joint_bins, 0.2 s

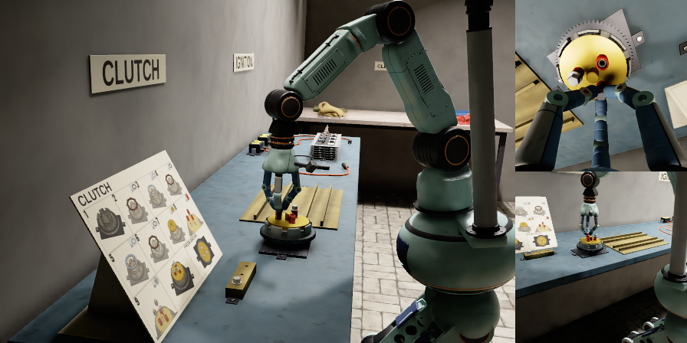R joints -28 17 107 -6 48 4, 392 214 96, 0 0 -100, 88 47 0, 9, tips 0 -12 146, 11 6 146, -11 6 146. Torso joints 249. Base. Camera 290 1419 476, 13 -96 -24, -99 -14 3

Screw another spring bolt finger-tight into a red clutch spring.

128 128 128 127 128 208 0 128 128 128 128 128 128 128 128 128 128 128 128 128
